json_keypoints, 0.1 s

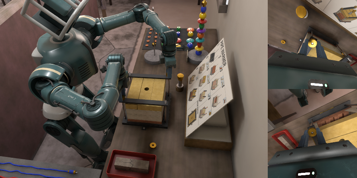R 294 -85 162, 0 0 -100, 18 98 0, 27. L 499 105 162, 0 -1 -100, 27 -96 1, 27. Base. Camera 572 -861 955, -20 71 -68, 98 19 -9
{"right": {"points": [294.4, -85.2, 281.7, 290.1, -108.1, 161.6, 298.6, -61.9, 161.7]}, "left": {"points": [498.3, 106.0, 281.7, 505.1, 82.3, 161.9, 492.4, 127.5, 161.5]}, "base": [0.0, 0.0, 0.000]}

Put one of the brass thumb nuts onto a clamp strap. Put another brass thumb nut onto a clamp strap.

{"right": {"points": [294.3, -85.2, 278.7, 282.5, -99.9, 158.6, 306.1, -70.1, 158.7]}, "left": {"points": [497.6, 107.1, 278.8, 494.7, 88.3, 158.8, 502.8, 125.0, 158.7]}, "base": [-0.1, 0.1, 0.000]}
